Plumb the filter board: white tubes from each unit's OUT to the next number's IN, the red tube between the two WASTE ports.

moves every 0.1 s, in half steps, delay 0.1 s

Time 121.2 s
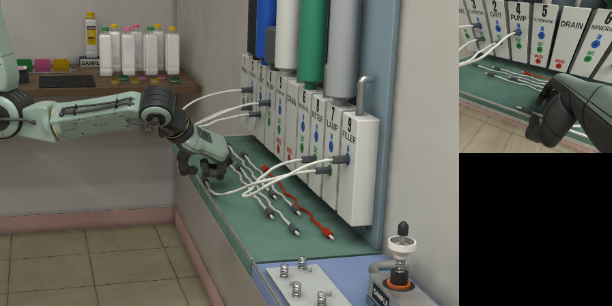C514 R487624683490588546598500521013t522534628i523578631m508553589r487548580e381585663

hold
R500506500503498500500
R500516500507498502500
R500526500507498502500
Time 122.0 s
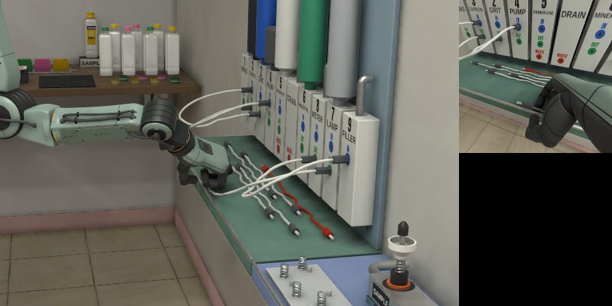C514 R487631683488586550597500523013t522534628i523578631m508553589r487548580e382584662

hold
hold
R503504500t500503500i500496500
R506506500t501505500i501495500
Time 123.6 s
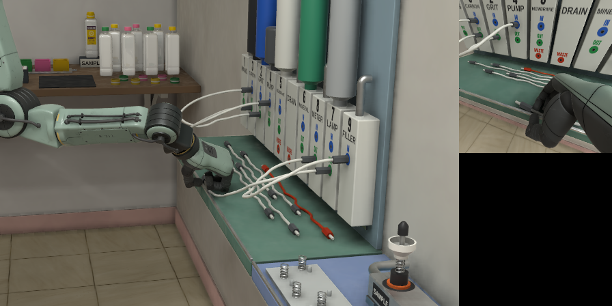C514 R490631683488586549597500523002t523536629i525563631m508553589r487548579e384584662

R494496500t500505498i501494497r500500496
R494496500t500505498i501493497m500500496r500500496
Rt500506498i501493497m500500496r500500497
R499498499m500500496r500501497
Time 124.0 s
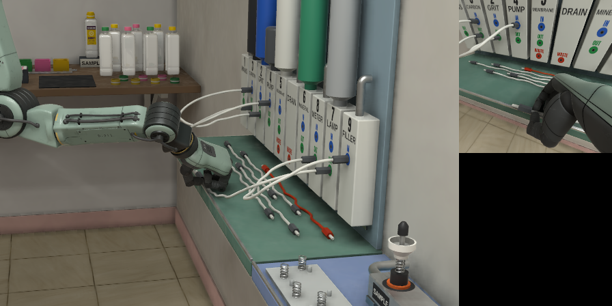C514 R489631683488586549597500523000t522539628i526560630m508553583r487548573e383584662

Rt500504499i501496498m500500496r500501497
R500498500m500500497
R500492500t500504499r500501498
R500486500
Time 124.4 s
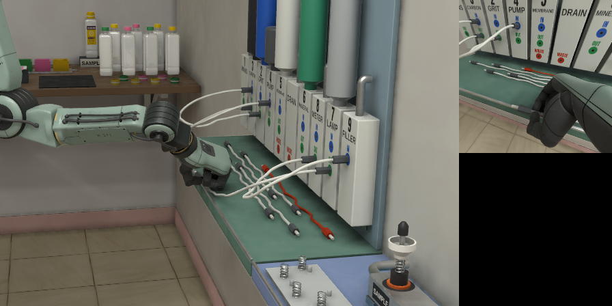C514 R488630683488586549597500523000t522539628i526560630m508553579r487549571e383584662

R503480500
R507478502
hold
R501496501
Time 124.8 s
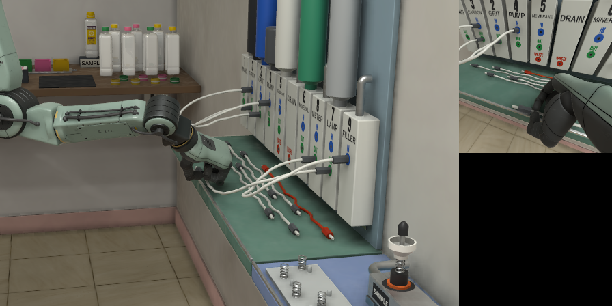C514 R489626683488586549597500523000t522540629i526560630m508553579r487550570e384584662

hold
hold
R500496500
R501490499501504501500
R506478492500516503500
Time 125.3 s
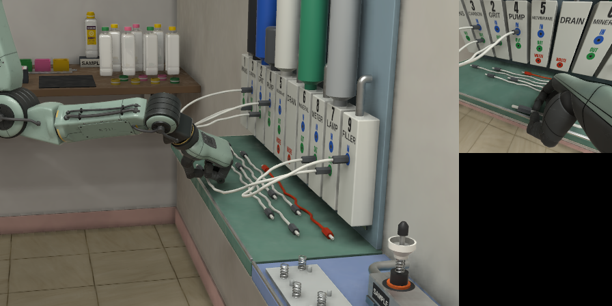C514 R489625683488586550597500523000t522540629i526560630m508553579r487550570e384584662

R509466483500530503500
R519458468500542506500t500505499
R530456456498548507500t500506498i500495497m500501499r500501499
R538456447498552507500i501494497m500501498
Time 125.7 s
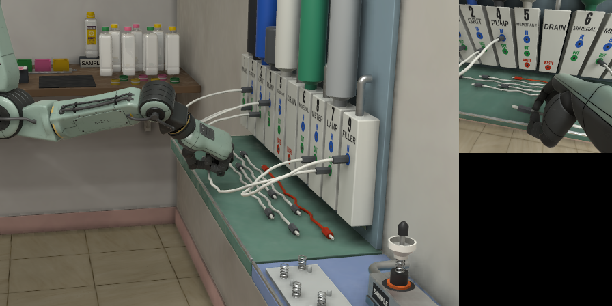C514 R494616676500586551600504493000t522540629i525560630m508553579r487550569e381585662

R540458443500552506500t501507497i502493496m500501498r500501499
R540458443500552506500t501508497i502492496m500500498r500501499
R540458443498552507500t501509496i501492495
R541458445497552508500
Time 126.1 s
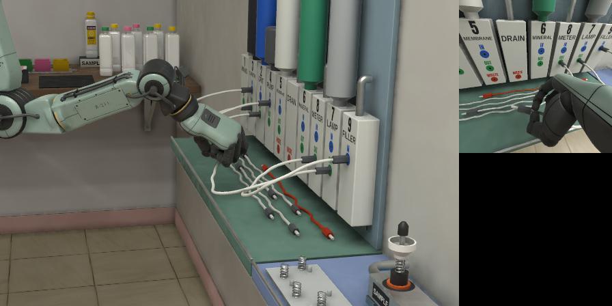C514 R503607664516586548589509454000t523540629i530558630m508554576r486552568e385584662

R543458443500552508500t500509496r500500499
R544460445500552508500i496495497
R544464445497552508500
R544466445497552508500t501508497i498495497
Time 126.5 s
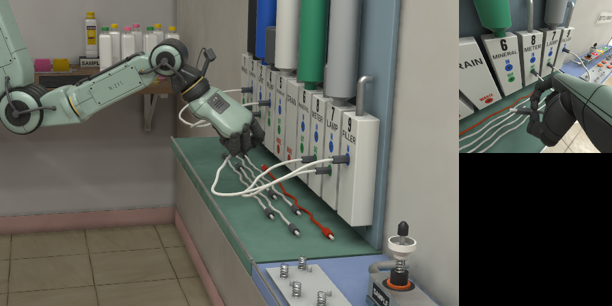C514 R513599651528587540563514424000t522540629i526559630m508554576r487552567e397580661

R547470445498552507500i501493495r500500501
R551474446500554508500t501509496
R552482451500552508500
R546488467498544507500
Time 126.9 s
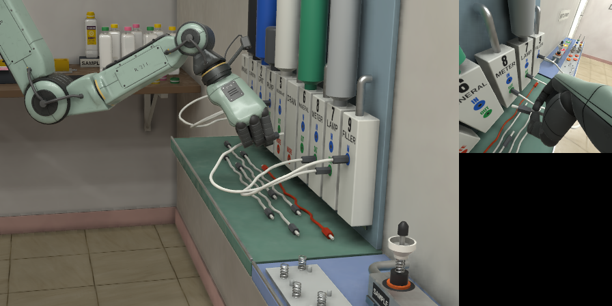C514 R525593638537589527528517405000t522541629i526560630m508554576r487552568e413572661

R536494485498534507500r500500499
R524498496498520504500
R513498502
R504500502
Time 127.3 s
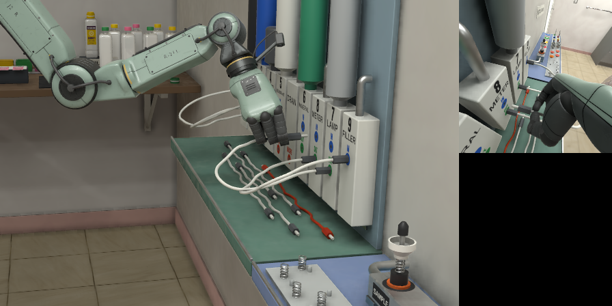C514 R530592636538590520511517402000t522541629i526560630m508554576r487552567e421566662

R501500499500500500500
R500500500
hold
hold
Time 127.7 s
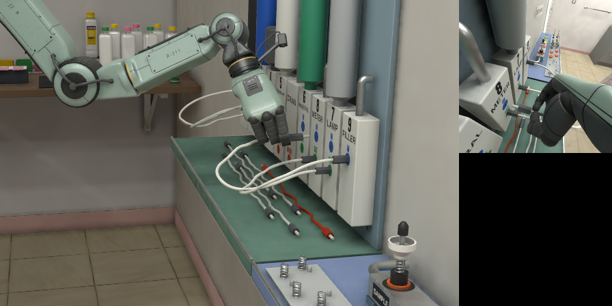C514 R531592636538590520511517402000t522541629i526560630m508554576r487552567e421566662

hold
R503498500499500501500
R510498502498498504500
R517500503500498506500
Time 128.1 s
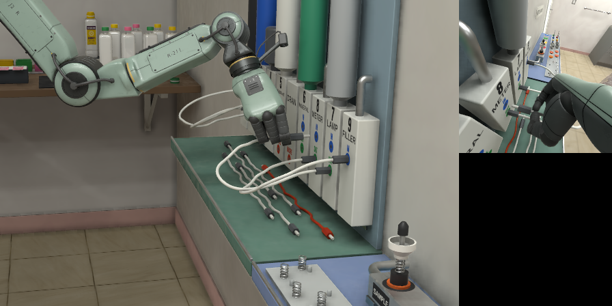C514 R531592636536591520511517402000t522541629i526560630m508554576r487552567e422565662

R518500505500498506500
R517498503500498500500
R515500505502498493500
R517502503502496490500
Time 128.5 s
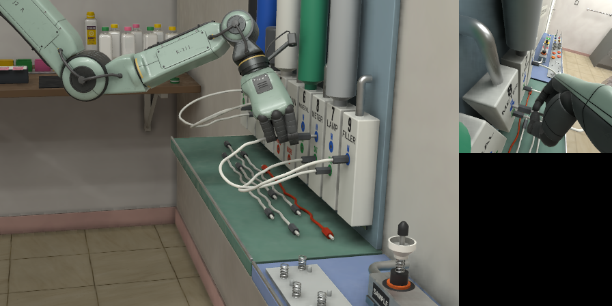C514 R536592637537591521513517402000t522541629i526560630m508554576r487552567e425563662

R520500503503496489500
R525498506500496492500
R527500508500498497500
R528498509
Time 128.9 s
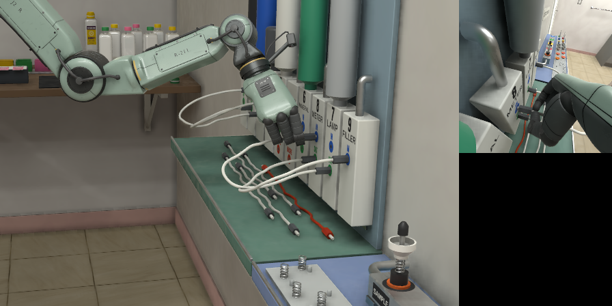C514 R538593637539589522515518403000t522541629i526560630m508554576r487552567e425563661

R531496509
R531496512
hold
hold
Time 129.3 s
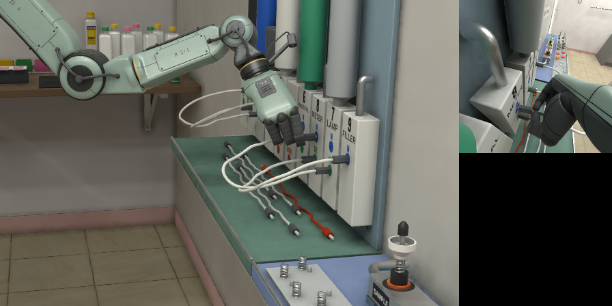C514 R538593637540589523515518403000t522542628i526561630m508554576r487552567e425563661

R532496511
R536496512
R534498509
R535498508
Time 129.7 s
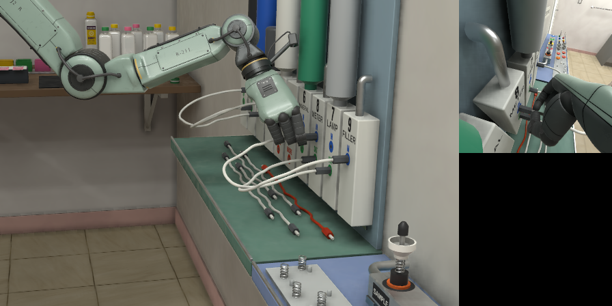C514 R539592638540589522515518403000t522542628i526561629m508554576r487552567e426562661

R537498510
hold
hold
R517498506t501507498i501493497m500500501r500499501
R501498501t501503499i500502499m500498504r500498505
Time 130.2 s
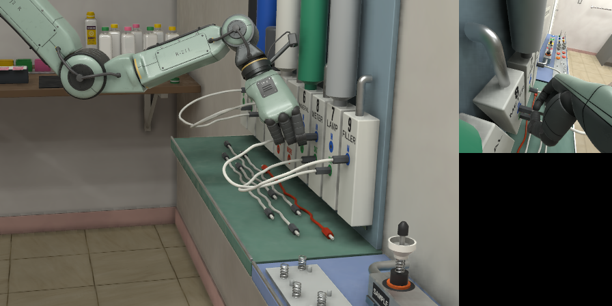C514 R539592638541588523516518403000t522542629i525561630m508554577r487551568e425563662

R497500500t500498500i498511501m500500507r500499506
R499498501t500496500i498514501m500499507r500497509
Rt501495501r500498508
R499500496m500500503
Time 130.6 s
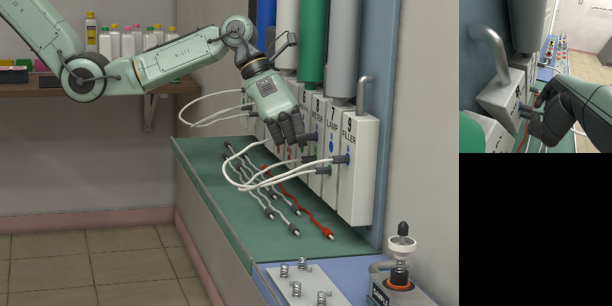C514 R538592638540589523516518403007t522538629i524575631m508552584r487548578e425563662

Rt500499500i500501500m499500506
R499496499
R497486500m500500503
R492470500494492503500
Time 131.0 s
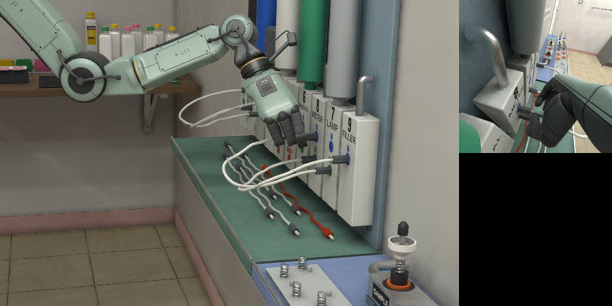C514 R538591638540589523516518403007t522537629i524575631m508552590r487548579e425563661

R487458501487482507500
R481456518479474509500
R475462537473466512500
R472484552469460513500
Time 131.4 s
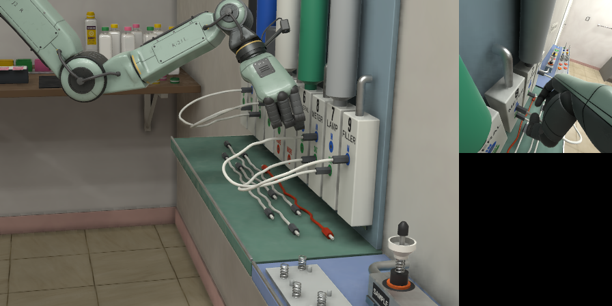C514 R533582642529595514537502407007t522537628i524575631m508552590r487548579e424564664

R472504554467460515500
R473524550467462515500
R478536543468460516500
R479548531468460516500
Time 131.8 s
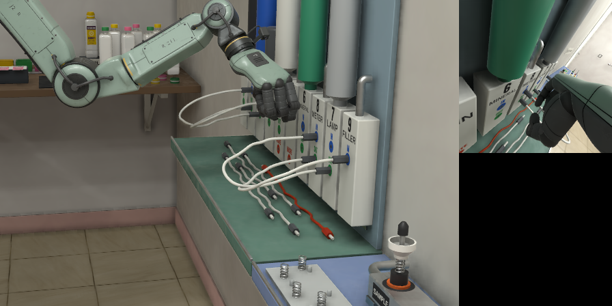C514 R527587651517599498561488421007t522537628i524575631m508552590r487548579e417569670

R482552519470460515500
R484560507471460516500
R486566497471462516500
R485572487471462516500
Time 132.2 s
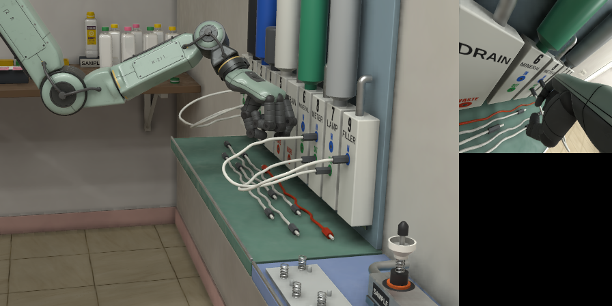C514 R523601652507597476585482451007t522537628i524575631m508552590r487548579e409574671

R482572481473460518500
R481572477473460518500
R481570471471460516500
R484562457474460516500
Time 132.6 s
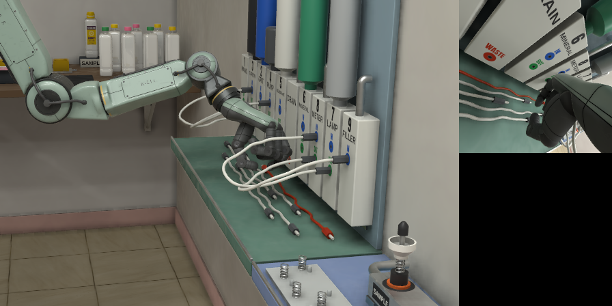C514 R519617645504590457598487483007t522537629i524575631m508552590r487548579e401578669

R492548442478460518500
R506512434490474515500
R520476434501488510500
R525468448504492507500
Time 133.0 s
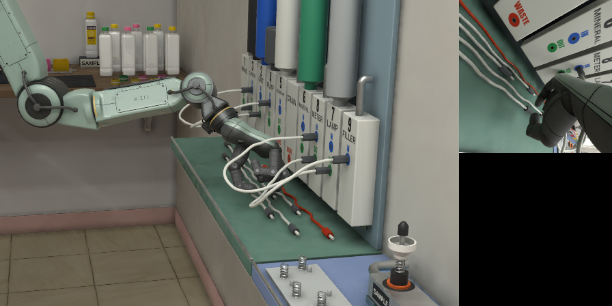C514 R521617631503588452600496501007t522537629i524575631m508552590r486548579e403577663

R521480464501492507500
R513494482500494506500
R506504495500496503500
Rr500501501
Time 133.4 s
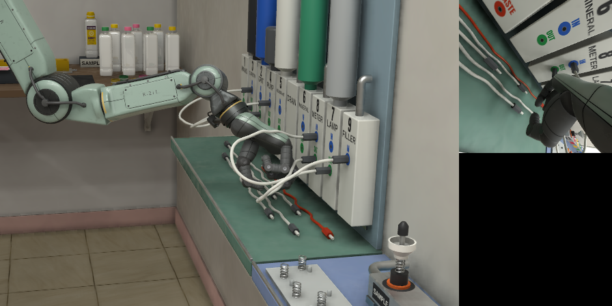C514 R523617628503588452600500506007t522537629i524575631m508552590r487548579e407575661

R500502500m500501500
hold
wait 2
R501506501
R500514506
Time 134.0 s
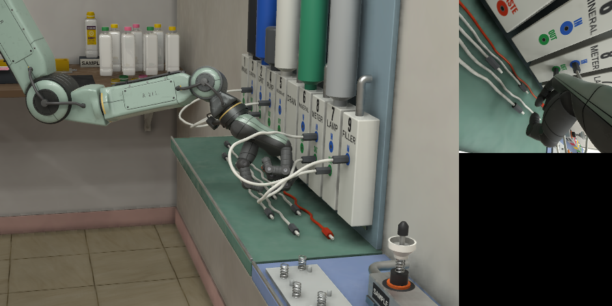C514 R523617628503588452600500506008t522537629i524575631m508553589r486549580e407575661

R498528510
R498538513m499500501
R498542513r500499499
R497540508501500501500
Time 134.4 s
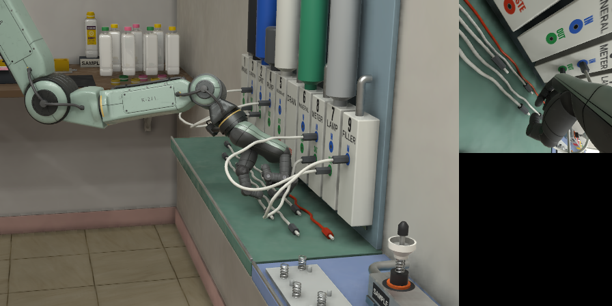C514 R523623630503588452600499506008t522537629i524575631m508553590r486549580e405576662

R484526501
R470512495
R462504492
R462502495m501500500
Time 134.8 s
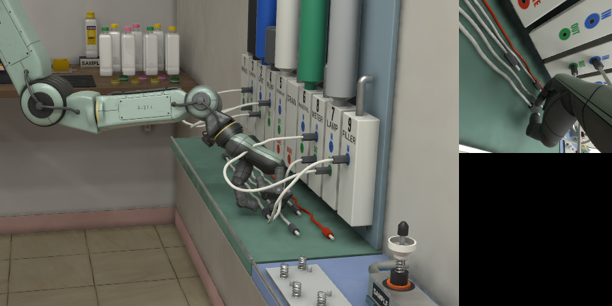C514 R517628630503588453600500506008t522537629i524575631m507553590r486548579e400578662

R477502505r500501501
R494502517
R504504524
R506506524
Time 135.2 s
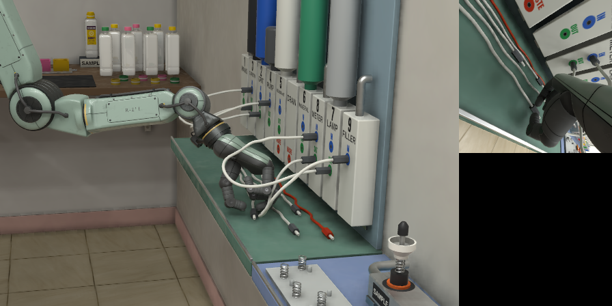C514 R514629633503588453600500506008t522537629i524575631m508553590r487549580e397580663

R504506516
R501506504
R500504500
hold
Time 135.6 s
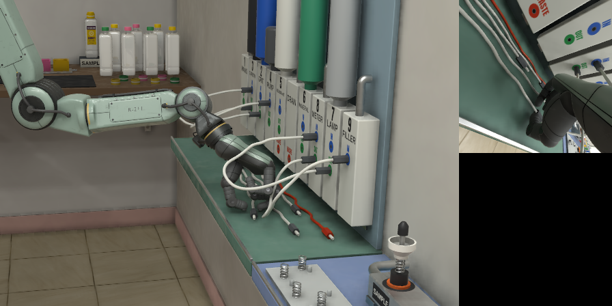C514 R515630635503588453600500506008t522537629i524575631m508553590r487549580e398579664

Rr500499500
hold
Ri500498500
R500502500t500504500i500495500
R500506500
Ri501495500
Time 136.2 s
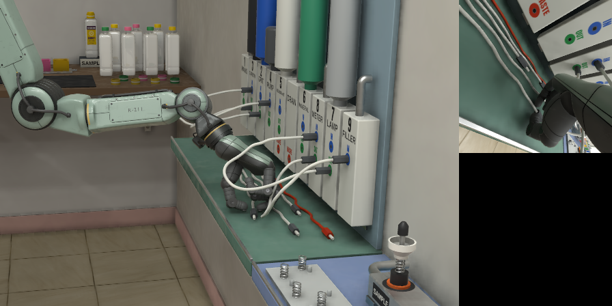C514 R515630635503588453600500506004t522539629i524572631m508553590r487548580e398579664

Rt500502500i500495500
Rt500502500i500495500
Rt500503500i501495500
Rt500504500i500495500
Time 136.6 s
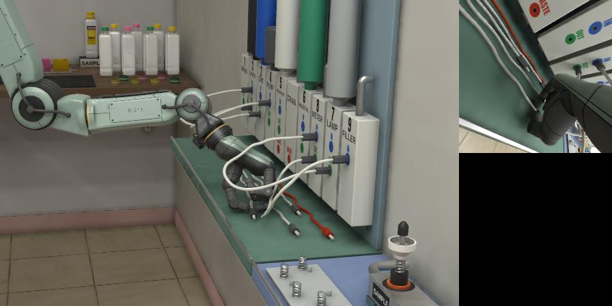C514 R515630635503588453600500506000t522542629i525567631m508553590r487548580e398579664

Rt500504500i500495500
Rt500505500i501495499
Ri501495499
R499498499t501503498i501496498m500500499r500501499
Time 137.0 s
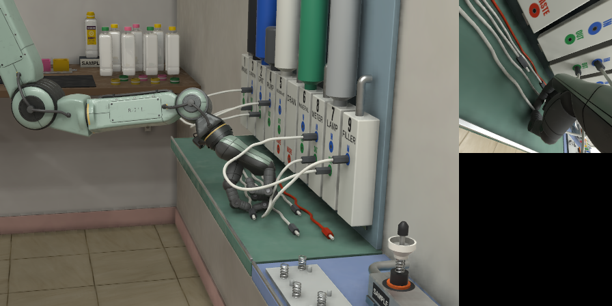C514 R515630635503588453600500506000t522545630i525564632m508553590r487548580e398579664

R499490499t501506496i501493496m500500496r500500497
R500478500t501508495i501492495r500500496
R500472500t501506497i501494497m500500496r500500496
R500478500t501505498i501495498m500500496r500500496
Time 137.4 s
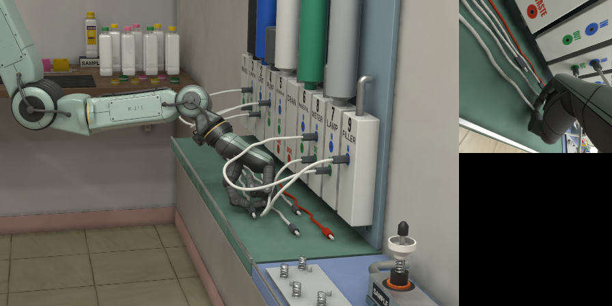C514 R515626635503588453600500506000t522544629i525564631m508553586r487548576e398579664

R500492500m500500496r500500497
Ri501495497m500500496r500501497
Rm500500496
Rr500501498
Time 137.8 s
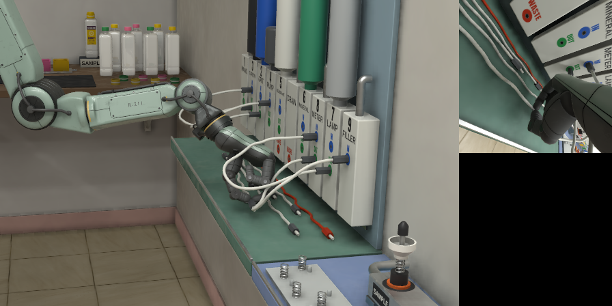C514 R515625635503588453600500506000t522544630i525563632m508553580r487549572e398579663

Rr500501498
R500496500500498500500
R500490503500496500500
R498478516497484503500
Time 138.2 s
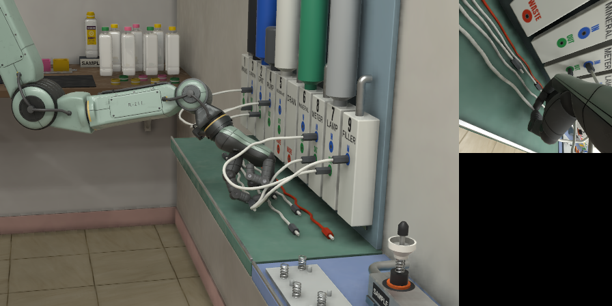C514 R515624635503588453600500507000t522544630i525563632m508553579r487550570e398579663

R496466537493468504500
R494454558490458504500
R494446572487452504500r500501500
R497434569486448502500t501506497i501494497m500501498r500501499
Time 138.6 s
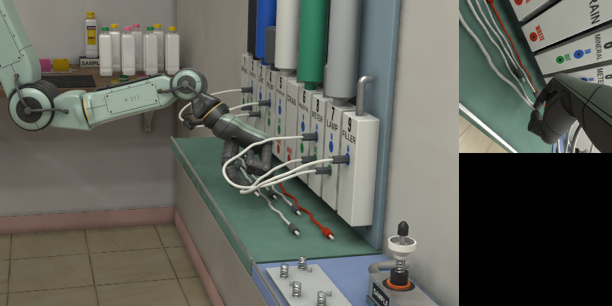C514 R514616644514585449595503531000t522544630i525563632m508553579r487550570e395581665

R501424551487448504500t501507496i501494496
R506414530489450505500t501508496i502493496m500501498r500501498
R512410510490450504500i502492495
R519414485490448504500t501509495m500500499
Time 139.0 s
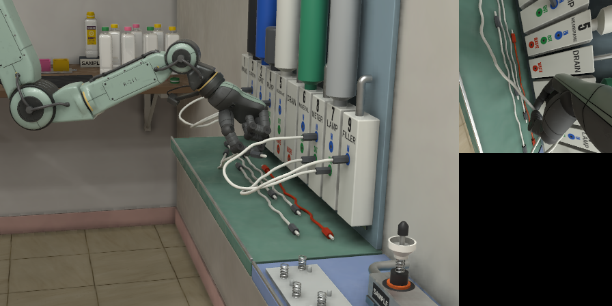C514 R516596654534580451572511568000t523544630i526563632m508554577r487552568e399579664

R522422460490448507500
R527434436490448510500
R532450415491450511500
R535468403493452513500
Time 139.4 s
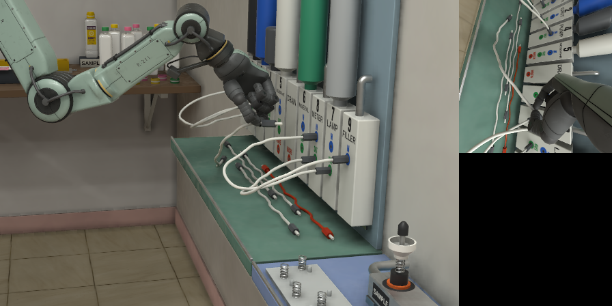C514 R522583645547578459544520588000t523544629i526563631m508554576r487552568e414570654

R535484401493454513500
R532498409491458511500
R528516424493464510500
R523530437493470510500
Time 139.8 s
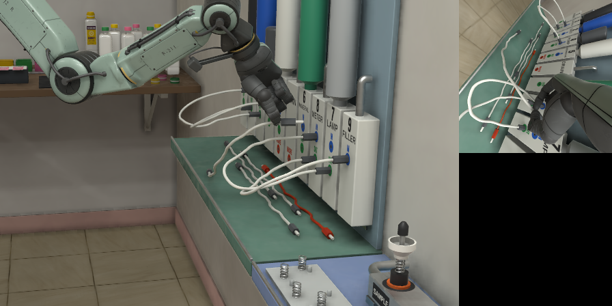C514 R530582623552581472507528596000t523544629i526563631m508554576r487552568e428556640

R525538454491472508500
R532540475491470505500
R527530491493476504500
R518512499496488504500
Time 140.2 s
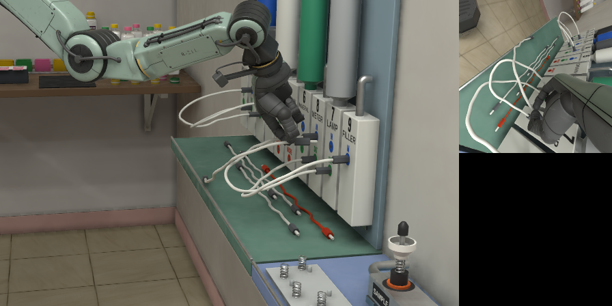C514 R536589617553582478487533594000t523544629i526563631m508554576r487552568e436544635

R508502503499496501500
R503498503499498499500t500508496m500500499
Rt500506497i500495497
Rt500505498m500500501r500500501
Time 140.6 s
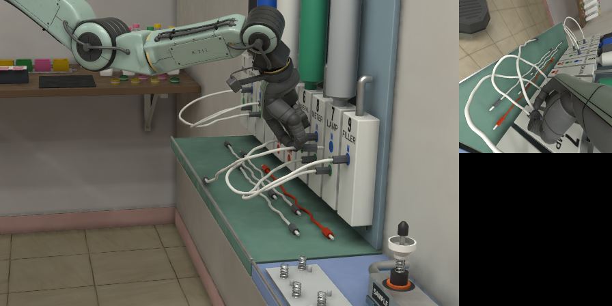C514 R537590617553582479483534592000t523544629i526563631m508554576r487552568e438542634

Rm500500502r500499501
Rr500499502
Rm500500502
R500500500
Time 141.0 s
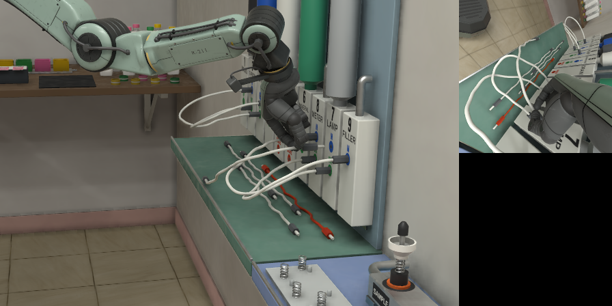C514 R537590617553582479484534593000t522544629i525564631m508554578r487551570e438543635

R503500500
R510502502500498500500
R514502503500496497500
R515502505
R517500503
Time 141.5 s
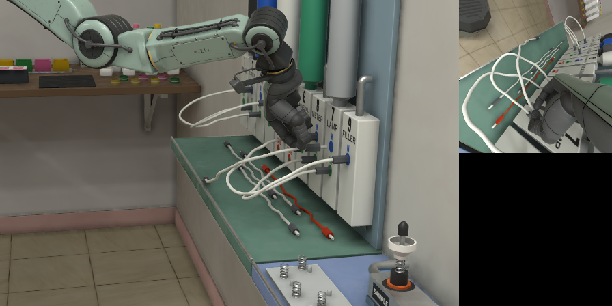C514 R540591617555581480482534592000t522544629i525564631m508554578r487551570e439540634

R518498505
R518500505
R524498505
R529498508t501506497
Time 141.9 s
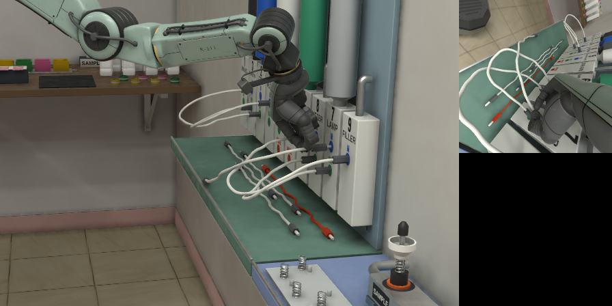C514 R543591618555581480483534592000t522544629i525564631m508554579r487551570e443535634

R531498507t500507497i501494497m500500499r500500499
R534498509t500508497i501493497m500500498r500501498
R536498512500498497500i501493497
R534500509t500509497i502492497
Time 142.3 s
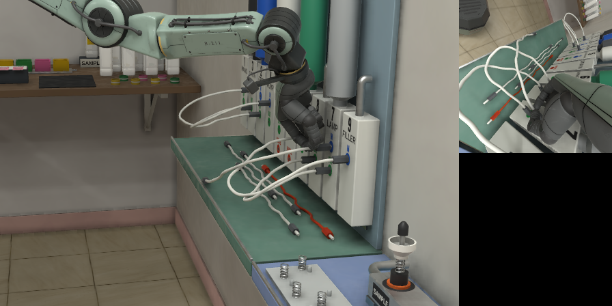C514 R546591619554582480482534592000t524544628i525563630m509554577r487552568e446529634

R534500509i502492497m500500499
Ri501492497
hold
Rt498509497
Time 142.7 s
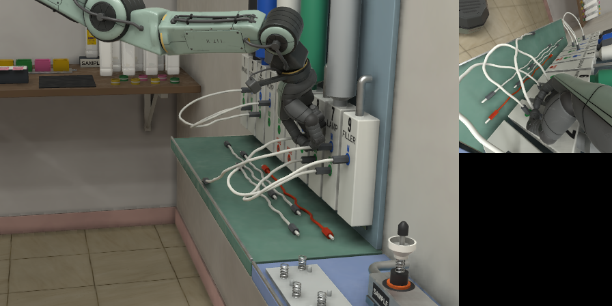C514 R546590619554582481482534592000t525544628i526563630m509554576r487552568e446528634

hold
R527500508
R513500505t498504499i500498499m500499504r500498503
R500500503t498498500i499507500m499499507r500499506
